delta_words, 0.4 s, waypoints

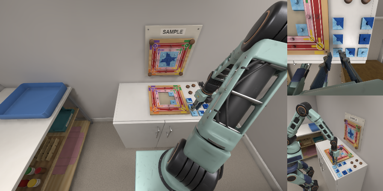R 374 644 410, -1 100 -1, 96 1 28, 29. Base. Camera 1509, 0 77 64, 100 0 0

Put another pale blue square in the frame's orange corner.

R right 12 down 7 near 8 tipaway 0
